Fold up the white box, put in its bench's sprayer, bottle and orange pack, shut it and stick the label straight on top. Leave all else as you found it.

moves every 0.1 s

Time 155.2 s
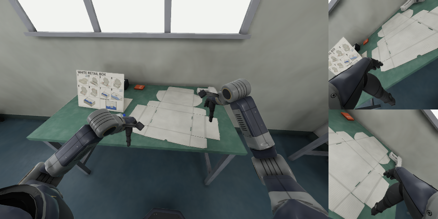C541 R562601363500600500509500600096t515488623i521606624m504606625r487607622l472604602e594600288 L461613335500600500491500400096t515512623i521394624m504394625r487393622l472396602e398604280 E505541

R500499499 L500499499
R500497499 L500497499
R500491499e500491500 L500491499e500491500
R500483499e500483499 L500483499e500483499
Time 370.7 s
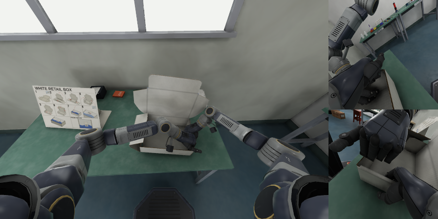C547 R543666332502595469400503500021t515529625i521564626m504565626r488564622l472566609e603598287 L536652314517598488402518502000t553400577i523454556m505456553r488458546l471457548e428603302 E500548

hold
hold
L503501501500500504500
L506501501501500508500e513484515
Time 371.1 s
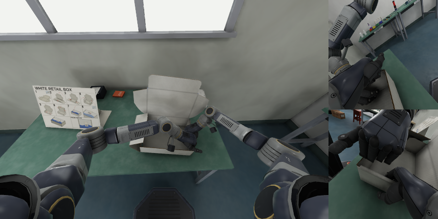C547 R543666332503595469400503500020t515529625i521564626m504565626r488564622l472566609e603598287 L537652314513598488401514502000t553400577i523454556m505456553r488458546l471457548e429602303 E500548

L507501502502500509500
L506502501502500509500
L505502501502500509500
L506501501502500509500
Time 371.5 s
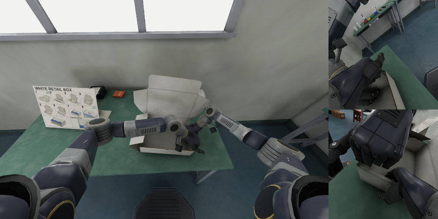C547 R543666332502595469400503500021t515529625i521564626m504565626r488564622l472566609e602598287 L539653314500600491400500502000t553400577i523454556m505456553r488458546l471457548e436595309 E500548

L506501501502500509500
L505501501502500509500
L503501501
hold
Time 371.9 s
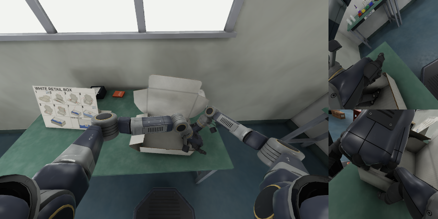C547 R543666332502595469400502500021t515529625i521564626m504565626r488565622l472566609e602598287 L540653314490599493401490502000t553400577i523454556m505456553r488458546l471457548e443591312 E500548

hold
hold
hold
hold
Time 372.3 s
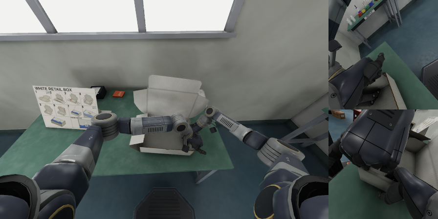C547 R543666332502595469400503500021t515529625i521564626m504565626r488564622l472566609e602598287 L540653314490599493401490502000t553400577i523454556m505456553r488458546l471457548e443591312 E500548

L500505501499500494500
L498510501499500488500
L497510501500500491500
L498509500
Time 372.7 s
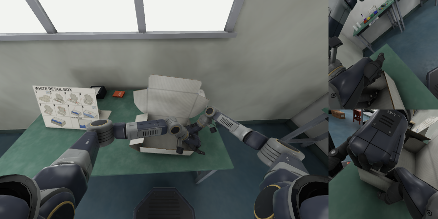C547 R543666332502595469400503500021t515529625i521564626m504565626r488564622l472566609e603598287 L540656314502600493400502502000t553400577i523454556m505456553r488458546l471457548e438597308 E500548

L500508501e499501500
Re489502511 L499510501e500501500
L498512501e500503499
L497514501e500504498
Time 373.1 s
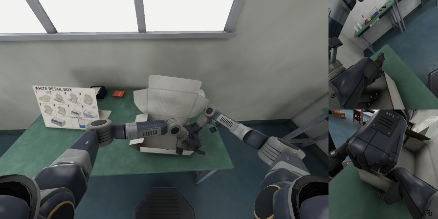C547 R543665332503595469400503500021t515529625i521564626m504565626r488565622l472566609e603597288 L541656315504600494400504502000t553400577i523454556m505456552r488458546l471457548e437597309 E500548

L496515501
L496517501
hold
L495517501
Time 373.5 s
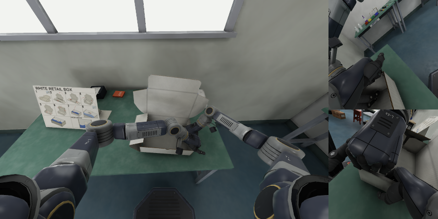C547 R543666333503595469400503500021t515529625i521564626m504565626r488564622l472566609e603597289 L541656315504600495400504502000t553400577i523454556m505456551r488458546l471457548e437597309 E500548

hold
hold
R504517496 L495518501
R503519496 L495519501
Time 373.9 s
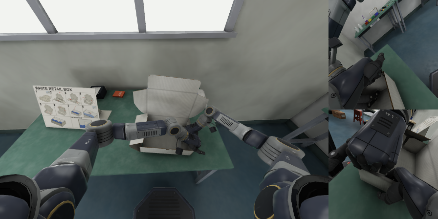C547 R543666333503595469400503500021t515529625i521564626m504565626r488564622l472566609e603597289 L541656315505600495400505502000t553400577i523454556m505456551r488458546l471457548e437597309 E500548

R503520496 L495520501
L495521501
R504521496 L494522501
R504522495r499501500
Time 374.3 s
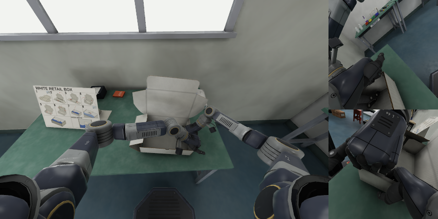C547 R543666333503595470400503500020t515529625i521564626m504564626r488564622l472566609e603597289 L541656315505600495400505502000t553400577i523454556m505456550r488458546l471457548e437598309 E500548

L494523501
R505522495 L495523501497500504500
hold
hold
R505518496488501500500t500506500i500494500m500494500r500495500l501496500 L494522501
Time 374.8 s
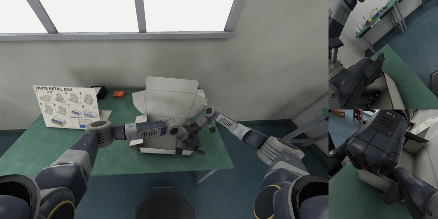C547 R543666333503596471400503499020t515529625i521564626m504564626r487564621l472566609e603597289 L541656315505600495400506501000t553400577i523454556m505456549r488458546l471457548e437598309 E500548

R504514496488501501500
R503511497488501502500t500506500i500494500m500494500r500495500l501496500 L494521501
R502507497489501502500t500505499i500499499m500499499r500495500l501496500
R502504498490501502500t500505500m500500499r500494500l501496500
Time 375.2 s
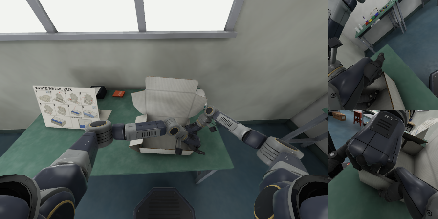C547 R542665332501595468400501499009t515536624i521560626m504560626r487559622l472561609e602598288 L541656315505600495400505502000t553400577i523454556m505456549r488458546l471457548e437598308 E500548

R501502499491501503500t500504500r500499500l500496500 L494520501
Rt501506498i500495499m500497499r501497499l500495500
Rt503519492i499488497m500493498r501495498
R502504500t505531484i499483493m501490496r501494498
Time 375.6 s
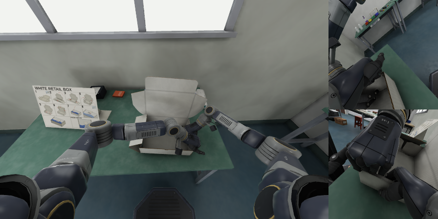C547 R541664332499593464400499499006t514537624i521557625m504558625r487557622l472556609e601598289 L540656314505600495400505502000t553400577i523454556m505456549r488458546l471457548e436598308 E500548

Rt504526488i499487495m501494497r501496498l501499500
R502503500t501508497i500497498m500499499r500499500l501500500
R501502500495502502500t500498500i501502500m499502500r500502500l500501500
R501501500t500497500i501503500m499504500r500503500l500502500
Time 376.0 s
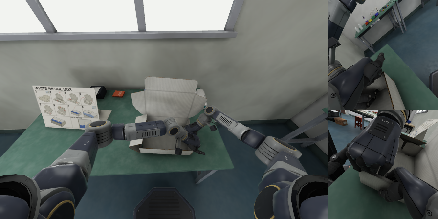C547 R541664331499593464400498499007t513536624i521558625m504558625r487557622l472556609e601598288 L540656314505600495400505502000t553400577i523454556m505456549r488458546l471457548e436598308 E500548

R501500500496501502500t500497500i500504500m500505500r500504500l500504500
R501500501t501496500i500505500m500505500r500505500l500505500
R500500501497501502500t501488500i500512500m500512500r500512500l500512500
R500499501t501488500i500511501m500510501r500512499
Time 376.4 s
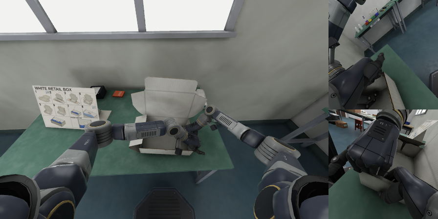C548 R541663331497592462400497499021t514530624i521564625m504565625r487564622l472563609e601598289 L540656314505600495400505502000t553400577i523454556m505457549r488458546l471457548e436598308 E500548

R500499501498501502500l500510500
Rt501497500l500507500 L495515501
Rr500501500 L495509500
L497504500
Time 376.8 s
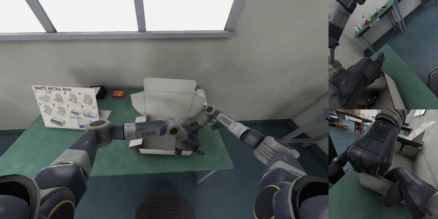C548 R541663331496592461400495500036t515521624i521572626m504572625r487573621l472574609e600598288 L539656314504600494400504502000t553400577i523454556m505456550r488458546l471457548e436597307 E500548

L498499500
L499494500
L500490499e501492504
R500500499 L500492498
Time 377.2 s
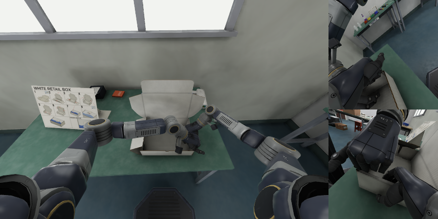C548 R541663330495592461400495500036t515521624i521572626m504572625r487573621l472574609e600598287 L539653313502600493400502502000t553400577i523454556m505456553r488458546l471457548e435595307 E500548

hold
hold
hold
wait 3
L499500498
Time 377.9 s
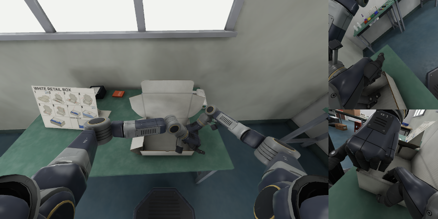C548 R541663330495592460400495500036t515521624i521572626m504572625r487573621l472574609e600598287 L539652313502600493400502502000t553400577i523454556m505456553r488458546l471457548e436595308 E500548

hold
hold
hold
R500500499t500505500i500494500m500495500r500495500l500495500 L490481499
R501500499500500501500 L480462501501500499500
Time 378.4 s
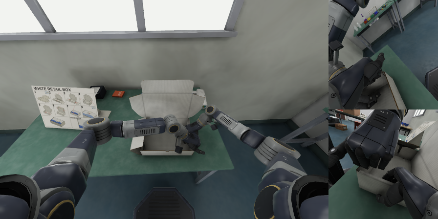C548 R540663330495592460400495500034t515522624i521571626m504571626r487572621l472573609e600598287 L537649312502600493400502502000t553400577i523454556m505456553r488458546l471457548e433594308 E500548

Rt500505500i500494500m500494500r500495500l500495500 L471461505501499497500e468486498
R501500499500500501500t500504500i500494500m500494500r500495500l500495500 L464469508501499495500e461491491
Rt500504500i500494500m500495500r500495500l500495500 L459474512502499494500
R501500500500500501500t500499500i500494500m500494500r500495500l501494500 L457477514502498494500
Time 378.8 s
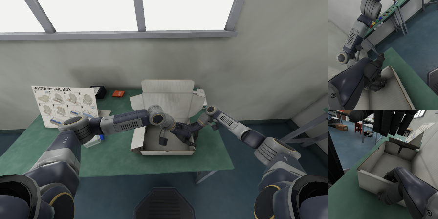C548 R541663330494592461400494500021t515527625i521562626m504563626r487565621l472566609e600598287 L522634317509600496400509500000t553400577i523454556m505456553r488458546l471457548e417590304 E500548

R501500500i500494500m500494500r500495500l501494500 L457478514501498494500
R501500499500500501500i500495500m500494500r500495500l500494500 L457479514502499493500e465502472
R502500499t500507499i500497499m500499499r500494500 L457480514502499492500e468503470
R502500500500500501500t501519496i500492497m500497498 L456482514502498492500
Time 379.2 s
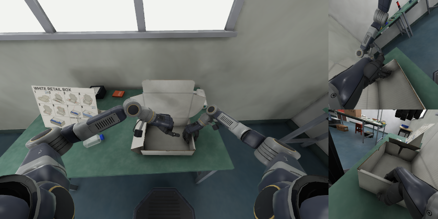C548 R542663330494592461400493499015t515527624i521556626m504557625r487559621l472559609e600599287 L504624324520598499402520498000t553400577i523454556m505456553r488458546l471457548e400591291 E500548

Rt500502500i500499500m500499500l500498500 L454487512501498491500
R501500499500500502500t501512496i500494498m500496499r500494500l500494500 L452493511501499489500
R501500499500499502500t502521492i499486494m501494498e500498502 L451501510501500486500e490522458
R501500499t503527488i499482492m501492496 L450507509501500484500e497523461
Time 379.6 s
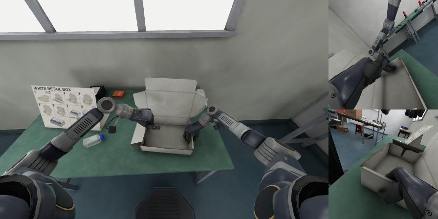C548 R542663331492592461400491498005t516534623i521554625m504554624r487552622l472554610e601598287 L483621329538593502407538497000t553400577i523454556m505456553r488458546l471457548e393599272 E500548

R501499499t502524489m501495497 L450510508500500484500e503522467
R502499499500500501500t501524490i496482492m500494498r500497500l500497500 L451511507500501484500e507518477
R502500498500499501500t499523491i492485494m500496499 L451512507501501483500e507513486
R501500499500499501500t498522492i492486494m500497500 L454512507500500484500e505508495
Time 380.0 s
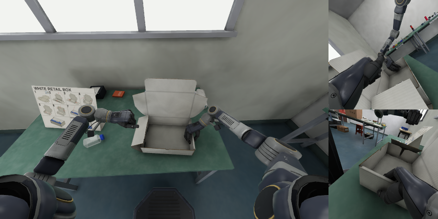C548 R543663331492592462401490497004t518533623i525553625m504552624r487550622l472551610e601598287 L462625333561579503421561497000t553400577i523454556m505456553r488458546l471457548e395608260 E500548

Rt499518494i495488495m500498500r501496498 L472508504500500491500
Rt500514495i500490496m500498499 L492503501
Rt500512496i500491496m500499499
Rt500510497i500492497r501498499
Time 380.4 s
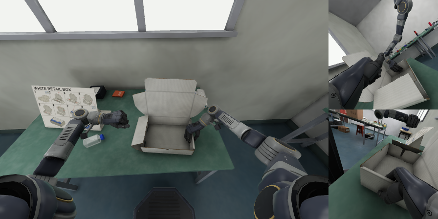C548 R543663331492592462401490497005t516533623i521553625m504552624r487550622l472550609e601598287 L455627334567574503426567497000t553400577i523454556m505456553r488458546l471457548e396609259 E500548

Rt499509498m500500499
Rt499508498m499500500
R501500498t499509498
Rr500499499 L501500499
hold
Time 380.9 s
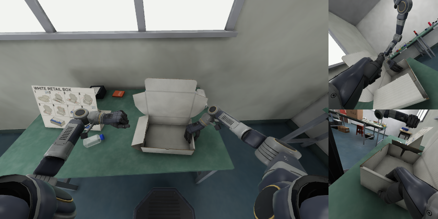C548 R543663331491592462401489497006t516532624i521553625m503553624r487550622l472550609e601598287 L455627334567574503426567497000t553400577i523454556m505456553r488458546l471457548e396609260 E500548

hold
hold
Rt499508498m501499500 Lt503502502i499503500m500500494r499499498
Lt515516512i498513519m500507504r500503502l500501500
Lt517546531i497504550m500505539r501511525l502509510
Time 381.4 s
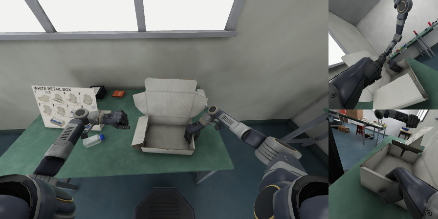C548 R543663331492592462401490497006t516532624i521553625m504553625r487550622l472550609e601598287 L455627334567574503426567497000t563409585i521465567m505461554r488461547l471458548e396609260 E500548

Lt493577543i498467567m500467572r502490565l505508536
Lt452587534i502432548m499439564r500443572l505479557
Lt449567516i501439517m499439532r499431548l496434544
Lt468536501i499466498l497436519
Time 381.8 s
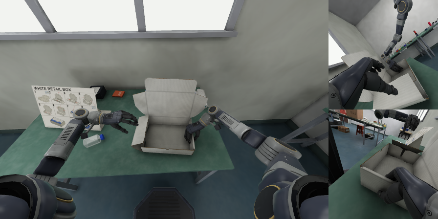C548 R543663331492592462401490497006t516532624i521553625m504553625r487550622l472550609e601598287 L455627334567574503426567497083t525502626i521402626m504406626r488410624l474421610e396609260 E500548

Lt487516496i499488497m500484499l498458495
Lt493507498m500491500r499488498l500488495
Lm500494500l501494497
Lr500493498
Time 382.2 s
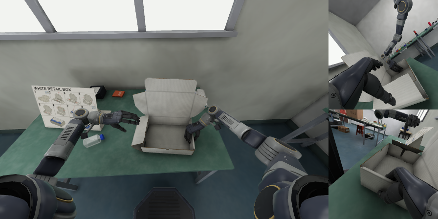C548 R543663331492592462401490497006t516532624i521553625m504553625r487550622l472550609e601598287 L455627334567574503426567497096t516512623i521394624m504394625r487394622l473399604e396609260 E500548

Rt499507498r500499500 L501503500500501500500t499498501i500501501m500501500r500500499l499497498
L503516504500502500500
L504528509500503500500
L504533511500503500500
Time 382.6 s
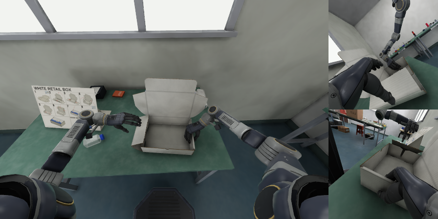C548 R543663331492592462401490497006t516532624i521553625m504553625r487550622l472550609e601598287 L456635337567574500426567500096t515510624i521396625m504395625r487395622l473400605e398610264 E500548

L506531510500503500500e509499521
L510525507500503501500
L514517505500502501500t500499501i500501501m500502500r500501500l500498499
L518507501
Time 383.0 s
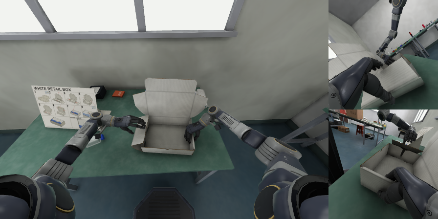C548 R543663331492592462401490497006t516532624i521553625m504552625r487550622l472550609e601598287 L461646340567574497426567502096t515510624i521396625m504396625r487396622l473400605e402610271 E500548

L520498499500500501500t500494501i500508501m500504500r500505500l500503502
L521494497501500504500i500504501m500505500r500505500
L522495497501500506500t500499501i500506500m500510500r500510500l500508504e498498500
L522500497500500508500t500502500i501503498m500511500r500510500l500502501
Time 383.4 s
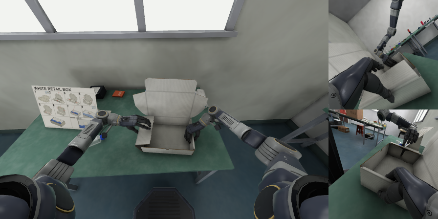C548 R543663331492592462401490497006t516532624i521553625m504552625r487550622l472550609e601598287 L470644339561579498421561503086t515507624i520407628m504405625r488405622l472406607e403611271 E500548

L519504498500500509500m500505500r500505500l500502501
L511503498i500502498m500504500r500504500l500502501
Lt500494502i500493500m500501500r500501500
Lt500481504i500500502m500504500
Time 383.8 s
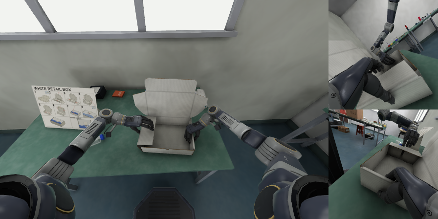C548 R543663331492592462401490497006t516532624i521553625m504552625r487550622l472550609e601598287 L473645339556583498417556503085t515507625i521404626m504410625r488409622l472408608e402610272 E500548

Lt501468503i500509501m500507499
Lt502464501i499516501m500509499
Lt501477499i499509500m500505499
L502499499500500500500t501489498m500503500r500503500l500503501
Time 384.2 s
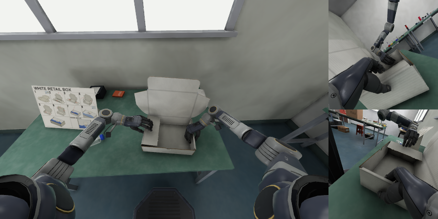C548 R544663331492592462401490497006t516531624i521552625m504552624r487550622l472550609e601598287 L473645339556583498417556503047t515480627i520418628m504418624r488410622l472408608e402610272 E500548

Rt500509498r501498499 Lt501500498i500498499r500504500l500504501
Rt500510497 Lt500507499i501495499m500499501r500504500l500504501
Lt500498497i501508497m500512500r500507500l500506500
Rr500499500 Lt500510498i501497499m500495501r500501500l500499500
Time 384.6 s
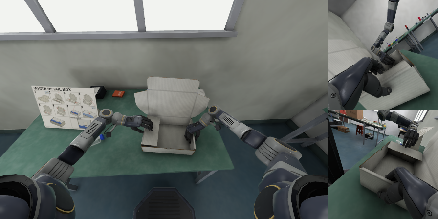C548 R544663331492592462401490497006t516531624i521552625m504552624r488549621l472550609e601598287 L474646339556583498417556503047t515485625i521421626m504424625r488416622l473415610e402610272 E500548

Lt500514498i500493499m500490500r500495500l500494499
Rt500511497i499493497 Lt500515498l500494499
Ri499492497m500499499 Lt501509499r500496500
Rr500498499
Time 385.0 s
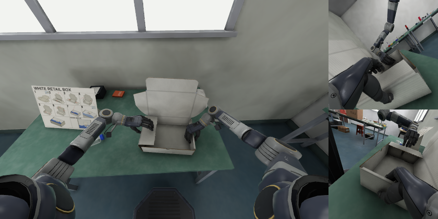C548 R544663331492592462401490497006t516531624i521552625m504552624r487549622l472550609e601598287 L474645339556583498417556503076t515502623i521411625m504411625r488410622l472409608e402610272 E500548

Lt501500500
Lt500498501i500501500r500503500l500503501
L502500499500500503500t500490502i500504500m500502500r500507500l500506501
L504502499501500507500t501481501i500508500m500504499r500506500
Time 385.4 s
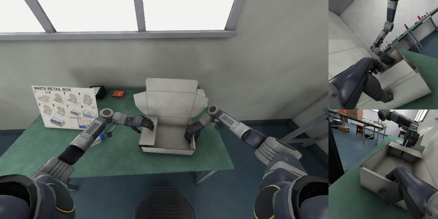C548 R544663331492592462401490497006t516531624i521552625m504551624r487549622l472550609e601598287 L474646339553585498415553503071t515499624i521414625m504412625r488415622l472414610e402610272 E500548

L505503498501500508500t501474500i500511500m500506500
L505502498500500508500t501481499i500508500m500504500
L505502499500500508500t500507499i500493500m500497500r500495500l500495499
L507503498501500507500t500507499i500494500m500499500r500498500l500498500
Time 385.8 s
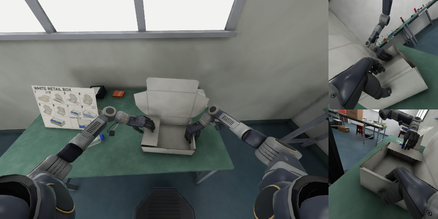C548 R544663331492592462401490497006t516531624i521552625m504551624r487549622l472550609e601598287 L476648339542591498409542503060t515490624i521417625m504414625r488414622l472412609e401608274 E500548

R499500499 L504505498501500507500t500506500i500495500e497493506
L498507499500500507500
L496509500500500507500r500501500
L496509500500500507500i500504500m500504500r500504500l500504500
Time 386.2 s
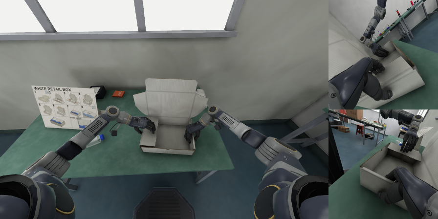C548 R543663331492592462401490497006t516531624i521552625m504551624r487549622l472550609e601598287 L474651339532595499405532503064t515494624i521415625m504415625r488415622l472413609e399605276 E500548

L497508499499500507500t501491500m500502500r500506500l500506500
L499508499498500507500
L500508500497501507500t501490500i500503500m500501500r500504500l500503500
L500509500497501507500m500503500r500503500l500502500
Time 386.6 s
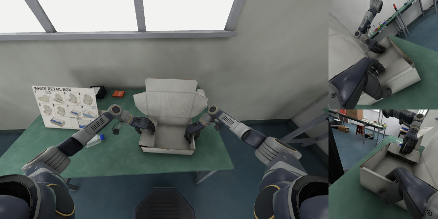C548 R543663331491592462401490497006t515531624i521552625m504551624r487549622l472550609e601598287 L474654339522597495403522503055t515488624i521419625m504417625r488420622l472419610e399603279 E500548

L499510500497501505500
L498511500496501503500r500501500
L497513500496501503500t500496500
L497512500496500503500r500501500
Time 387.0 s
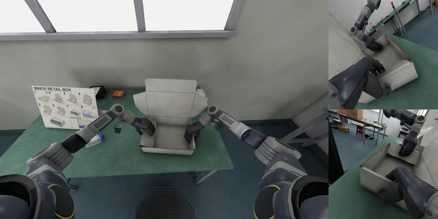C548 R543663331491592461401489497006t516531624i521552625m504551624r487549622l472550609e601598287 L473658339518598490402518504049t516483624i521420625m504419625r488421621l472420610e401602282 E500548

L496507500496500501500t500496500i500506500m500504500l500504500
L496504499496500501500t500496500m500504500r500501500l500505500
L496504500497501501500t500496499i500505499m500505500
L496505500497501501500t500496499i500505499m500505500l500504500
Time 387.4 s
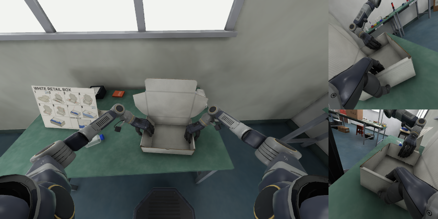C548 R543663331491592462401489497006t516531624i521552625m504552624r487549622l472550609e601598287 L471660339516598485402517503040t516478624i521424625m504422625r488422621l472425610e402601284 E500548

L496505500495501499500t500496500i500505500
L495504500494501498500t500496500i500505500m500504500r500501500l500503500
L494505498494501499500t500495500i500505500m500504500
L495506496495501502500t500494499i500507499m500505500l501500500e504496508
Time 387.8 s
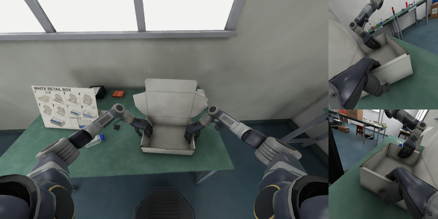C548 R543663331491592462401489497006t516531624i521552625m504552624r487549622l472550609e601598287 L469662339517596476402519503030t516473624i521428625m504427625r488423621l472428609e405601287 E500548

L498505495495503505500t500493499i500507499m500505500r500501500l500501500e505492512
L500503495494505507500t500493498i500507499m500505499r500501500
L501503495493505508500t500493498i500507499m500505499r500502500
L501503495494505507500t500493498i500507499m500504499
